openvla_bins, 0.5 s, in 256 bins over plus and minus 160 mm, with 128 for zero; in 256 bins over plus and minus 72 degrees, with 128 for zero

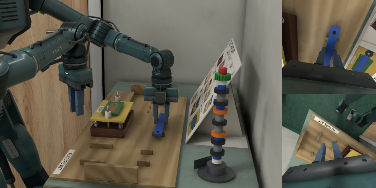R -177 42 1153, -1 95 32, -59 -26 76, 23. L 68 88 1404, 0 95 31, 99 4 -13, 23. Base. Camera 557, 1 -95 -31

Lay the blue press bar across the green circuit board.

128 128 128 128 128 128 54 118 96 119 128 128 128 31 128 128 128
